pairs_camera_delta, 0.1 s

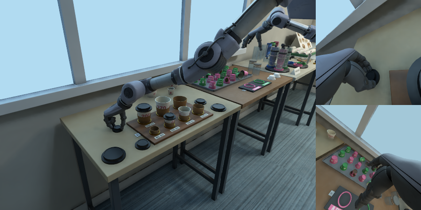R 614 -376 1313, 0 90 43, -64 -33 69, 96, tips 15 -12 123, 26 105 124, 5 106 125, -16 106 122, -40 102 103. L -191 97 934, 0 90 44, 94 15 -31, 32, tips 15 -21 125, 22 -66 126, 5 -70 126, -11 -40 62, -27 -38 57. Base. Camera 514, 0 -90 -44

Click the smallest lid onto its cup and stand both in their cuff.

R: position x=+0 y=+0 z=+0 | L: position x=+1 y=-11 z=-5 rotation rx=+0.0 ry=+0.9 rz=+0.4 grip=-15 thumb thumb_x=+1 thumb_y=-10 thumb_z=-2 index index_x=+0 index_y=+5 index_z=-2 middle middle_x=+0 middle_y=+6 middle_z=-2 ring ring_x=+0 ring_y=+0 ring_z=-3 little little_x=+0 little_y=+0 little_z=-1 | base forward=+0 left=+0 turn_left=+0.0
